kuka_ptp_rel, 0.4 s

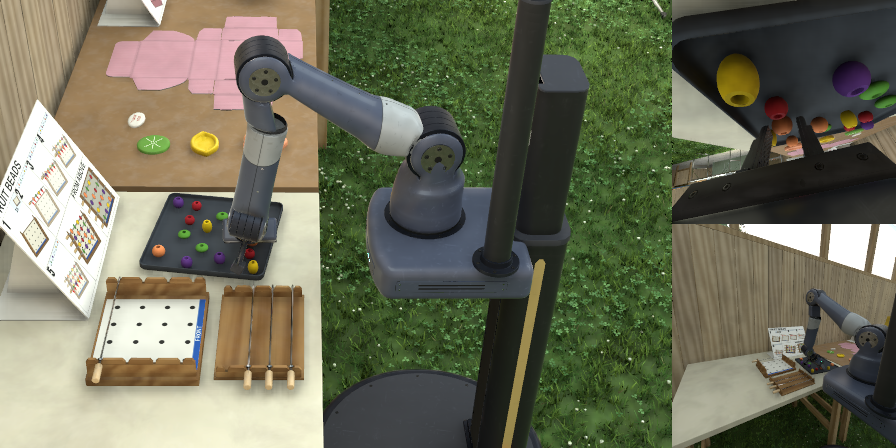R joints -6 66 103 -74 47 -16, 419 -118 26, 1 -70 -71, 100 2 -1, 37. Torso joints 590. Base. Camera 316 1633 1376, -4 -80 -60, -100 3 2

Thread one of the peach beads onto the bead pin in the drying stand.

PTP_REL {A1 0.06, A2 0.12, A3 -0.14, A4 -0.02, A5 0.03, A6 -0.07}
GRIP(0.0)
